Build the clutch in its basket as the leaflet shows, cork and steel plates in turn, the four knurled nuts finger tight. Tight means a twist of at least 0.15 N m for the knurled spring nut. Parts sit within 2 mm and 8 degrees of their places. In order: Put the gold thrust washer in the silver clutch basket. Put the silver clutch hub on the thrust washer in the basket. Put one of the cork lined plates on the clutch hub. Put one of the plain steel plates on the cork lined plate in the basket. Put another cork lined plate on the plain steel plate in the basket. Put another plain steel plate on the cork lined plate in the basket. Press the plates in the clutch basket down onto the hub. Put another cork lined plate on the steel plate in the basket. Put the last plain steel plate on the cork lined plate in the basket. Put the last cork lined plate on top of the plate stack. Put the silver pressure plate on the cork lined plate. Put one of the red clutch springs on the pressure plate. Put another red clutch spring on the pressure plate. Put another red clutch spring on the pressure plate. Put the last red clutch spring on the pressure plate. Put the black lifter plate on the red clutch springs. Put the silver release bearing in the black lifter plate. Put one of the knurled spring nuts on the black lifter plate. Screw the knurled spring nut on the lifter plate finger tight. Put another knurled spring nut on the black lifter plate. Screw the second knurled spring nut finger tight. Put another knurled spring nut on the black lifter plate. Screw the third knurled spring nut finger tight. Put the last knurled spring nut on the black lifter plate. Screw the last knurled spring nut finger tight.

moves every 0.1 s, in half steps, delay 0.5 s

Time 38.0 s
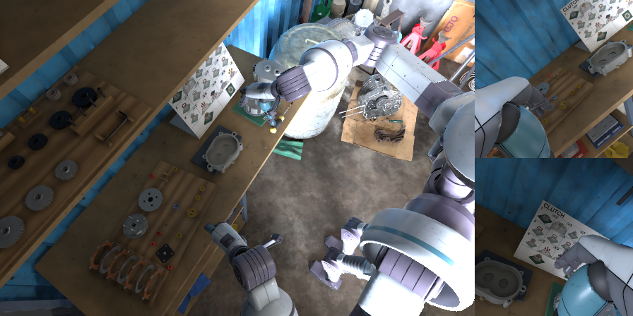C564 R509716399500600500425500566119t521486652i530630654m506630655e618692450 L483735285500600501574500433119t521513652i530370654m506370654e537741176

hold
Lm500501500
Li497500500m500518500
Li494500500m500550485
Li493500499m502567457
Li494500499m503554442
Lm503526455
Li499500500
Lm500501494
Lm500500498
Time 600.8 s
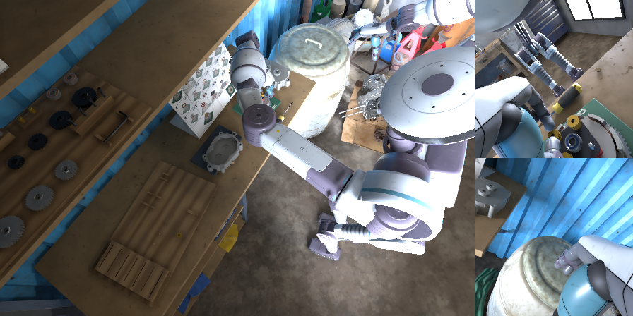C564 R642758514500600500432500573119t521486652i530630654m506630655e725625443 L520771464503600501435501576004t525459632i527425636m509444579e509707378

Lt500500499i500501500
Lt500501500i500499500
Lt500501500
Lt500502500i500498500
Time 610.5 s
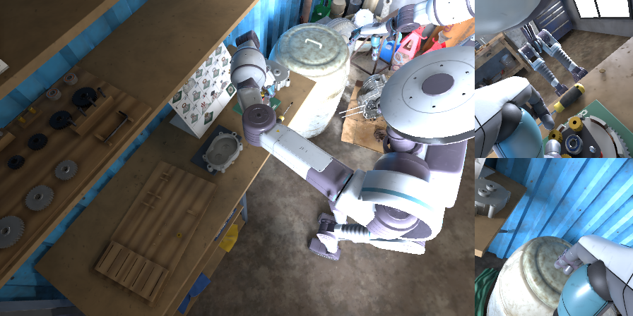C564 R642758514500600500432500573119t521486652i530630654m506630655e725625443 L520771464500600499427500569008t524462633i527422636m509446589e510706378

L497498496504398497500e445486390
L497500496504408497500
L498498498506416499500e466452427
L500500498506428499500
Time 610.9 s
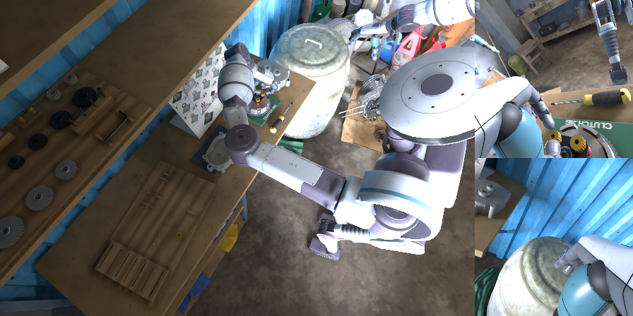C564 R642758514500600500432500573119t521486652i530630654m506630655e725625443 L519771465499600498400499491008t524462633i526421636m509446592e496710360

L500498498504436499500e485436464
L499498496502440500500
L500498498502442500500
L502500498502444500500e498466488
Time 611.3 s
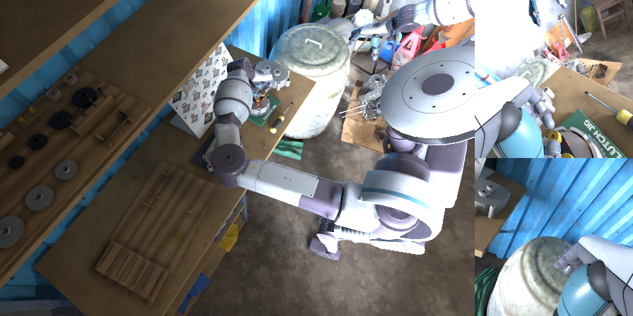C564 R642758514500600500432500573119t521486652i530630654m506630655e725626443 L519771464500600498425498434008t524462633i526421636m509446593e485706340

L502500498502444502500e496510489
L499502496500444502500e497548492
L497502496500434502500e499586496
L498500498500416502500e506596513
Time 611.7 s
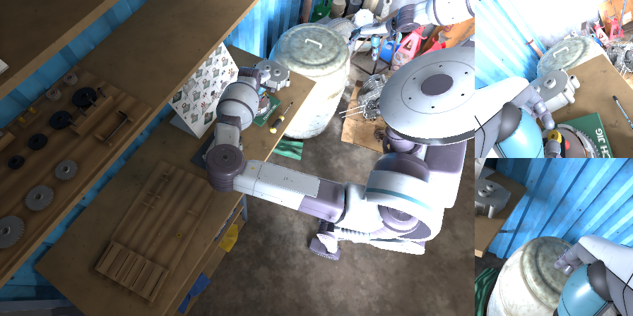C564 R642758514500600500432500573119t521486652i530630654m506630655e725625443 L519771464500600499469499405008t524462633i526421636m509446593e482693333

L500502498500402502500
L502498500501394504500
L504496499499390504500e539516592
L506500499497388505500e548506605
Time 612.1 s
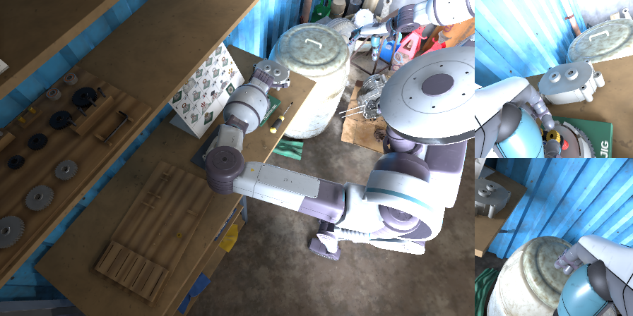C564 R642758514500600500432500573119t521486652i530630654m506630655e725625443 L519771463501600500509499400008t524462633i526421636m509446593e481693331

L504498501497386505500e555498612
L506502501497386505500e561482613
L504500501497396505500e561490601
L504502499494416503500e552504576
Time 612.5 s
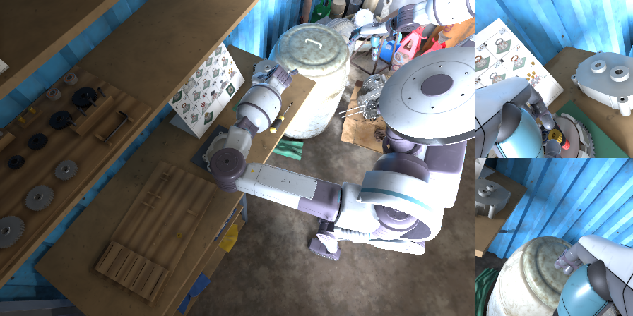C564 R642757514500600500432500573119t521486652i530630654m506630655e725625443 L518771463502600500564499423008t524462633i526421636m509446593e484708337

L504506499494442501500e538510552
L500502500496472503500
hold
L500500498
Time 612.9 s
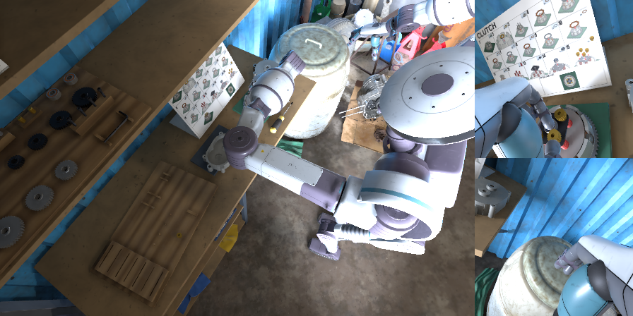C564 R642758514500600500432500573119t521486652i530630654m506630655e725626443 L519771463501600501600499502008t524462633i526421636m509446593e494708357

hold
hold
Lt501499500i500501500
Lt500496500i500505500
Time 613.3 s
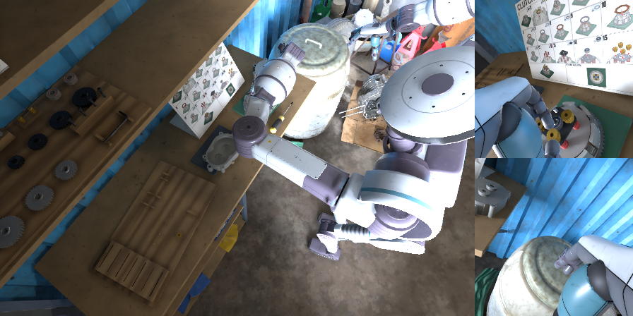C564 R642758514500600500432500573119t521486652i530630654m506630655e725626443 L520772463500600500593500536008t524462633i526421636m509446593e501709368

L500500500500498500500t500495500
Li500500499
Lt501500500i500502499
Lt501498499i501504498m500500498
